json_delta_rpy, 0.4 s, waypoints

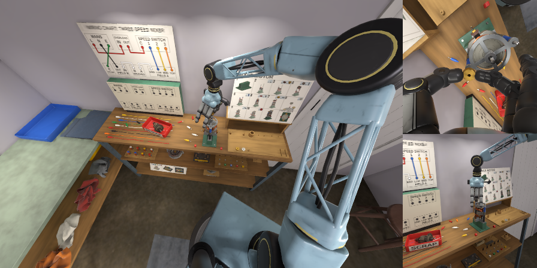R 550 499 198, -1 0 -100, -98 21 1, 19, tips 0 -24 158, 30 100 174, 0 19 160, -30 100 174. Camera 14 242 807, 50 31 -81, 53 -85 0

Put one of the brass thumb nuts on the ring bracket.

{"arm": {"position": {"x": 0.2, "y": 0.4, "z": -2.7}, "grip": 0.03, "thumb": {"thumb_x": 0.0, "thumb_y": 2.5, "thumb_z": -1.2}, "index": {"index_x": 0.0, "index_y": -0.1, "index_z": 0.1}, "middle": {"middle_x": 0.0, "middle_y": -3.5, "middle_z": -1.6}, "ring": {"ring_x": 0.0, "ring_y": -0.1, "ring_z": 0.1}}}
